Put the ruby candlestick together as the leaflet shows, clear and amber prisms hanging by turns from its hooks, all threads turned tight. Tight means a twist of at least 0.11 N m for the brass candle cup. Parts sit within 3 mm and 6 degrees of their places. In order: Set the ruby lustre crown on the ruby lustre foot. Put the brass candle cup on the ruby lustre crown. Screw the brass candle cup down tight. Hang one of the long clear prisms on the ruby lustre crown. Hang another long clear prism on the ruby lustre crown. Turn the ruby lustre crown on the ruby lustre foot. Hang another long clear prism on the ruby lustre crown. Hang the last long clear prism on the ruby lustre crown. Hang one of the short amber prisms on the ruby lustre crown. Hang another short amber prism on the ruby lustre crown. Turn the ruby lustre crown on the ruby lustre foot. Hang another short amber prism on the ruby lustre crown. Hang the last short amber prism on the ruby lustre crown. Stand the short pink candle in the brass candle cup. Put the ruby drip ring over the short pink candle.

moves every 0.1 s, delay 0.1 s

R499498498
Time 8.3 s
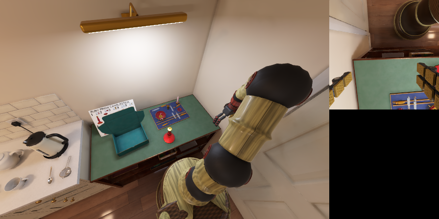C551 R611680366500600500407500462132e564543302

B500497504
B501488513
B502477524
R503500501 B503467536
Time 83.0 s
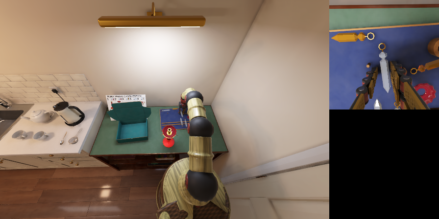C551 R550760448500600500600500505029e544622368

hold
R500499498500500500500
hold
hold
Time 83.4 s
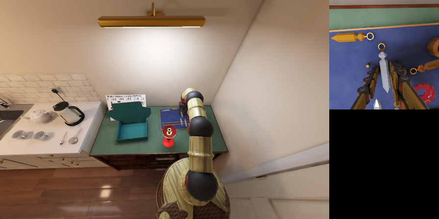C551 R550760448500600500600500505023e544622368

hold
R499498499
hold
hold
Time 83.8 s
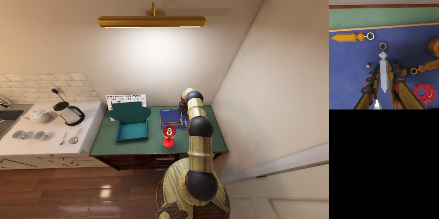C551 R550760448500600500600500505016e544622368

hold
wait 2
R499495498500499500500
R499491498500498500500
R499485496499496500500
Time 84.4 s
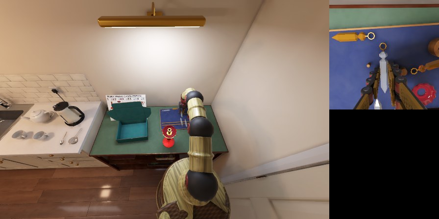C551 R550760447500600500600500506016e544622368

R498481492497493502500
R497479485494490504500
R496479479491487507500
R495481471489483511500
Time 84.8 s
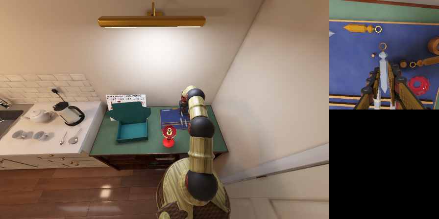C551 R549753443496600494598505518016e545616367

R494484466488480514500
R493486464488479517500
R493487465489479519500
R493487466491480521500
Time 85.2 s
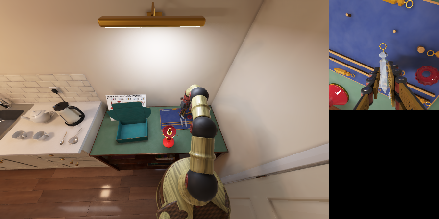C551 R547747431483596477588526540016e549614366

R493488466493481523500
R494489466495483524500
R494489467497484525500
R494489468499485527500
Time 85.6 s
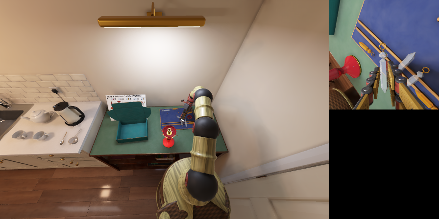C551 R544743417463584460561554558016e555616366

R493490468501486528500
R494491469503488528500
R494490469505489528500
R494490469507491529500
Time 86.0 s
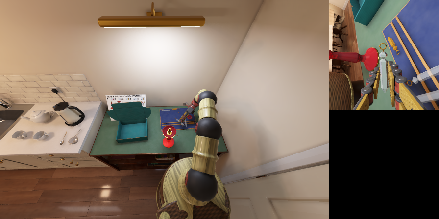C551 R541738403440563451517570569016e563620365

R495491470508493529500
R495491471510495528500
R495492471512496528500
R495491472513498528500
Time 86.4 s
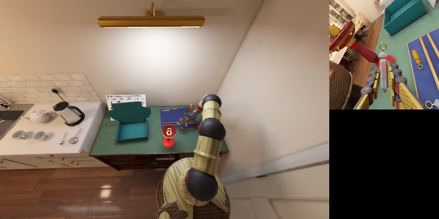C551 R538735391423541452482559579016e570624362

R494491472514500527500
R495491473516502527500
R495490474517503526500
R496491475515503523500
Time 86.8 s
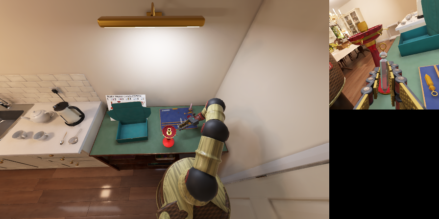C551 R536732380410518459465528589016e576629359

R496492479513503518500
R497494485510503513500
R498496490506502509500
R499497495503501504500
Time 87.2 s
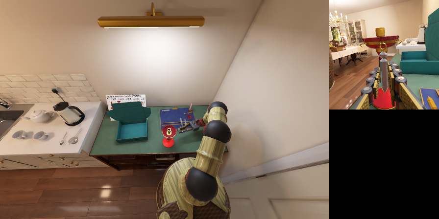C551 R535729373406502465465502594016e580633356

hold
hold
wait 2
R496498496
R493498494
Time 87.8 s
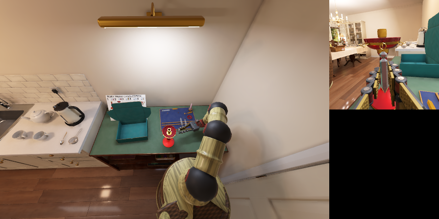C551 R535729372406500466466500594016e581634356

R490498493
R489498493
R490499494
R492501496
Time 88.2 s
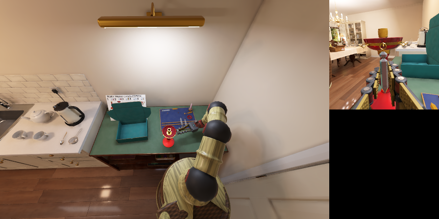C551 R531729370406500466466500594016e579633356

R494502497
R496502497500500501500
R498501498
R499501498
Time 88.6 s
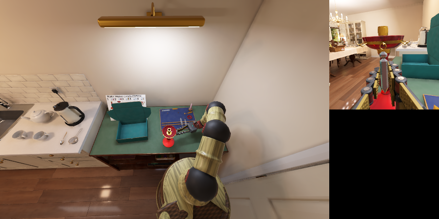C551 R529730369406500466466500594016e578634357

hold
hold
hold
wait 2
R499499499501500500517
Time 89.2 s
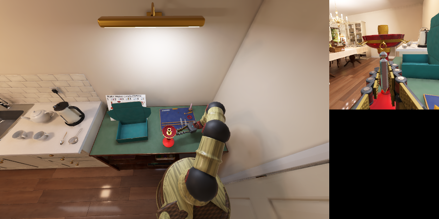C551 R529731369406500466466500594016e578634357

hold
hold
hold
hold
